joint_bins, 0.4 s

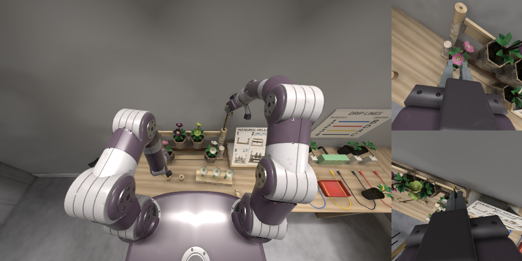R joints 7 20 19 85 28 36 -57, 573 -188 1293, 40 24 -88, 50 -86 0, 5. L joints -9 7 63 117 24 -54 11, 398 208 1116, 70 22 -68, 38 -92 9, 20. Torso joints 939. Base. Head 0 52. Camera 18 -1 1809, 62 0 -79, 0 -100 0

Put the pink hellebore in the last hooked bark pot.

128 128 128 128 128 128 128 0 129 140 115 128 139 181 135 54 128 128 128 128 128 128
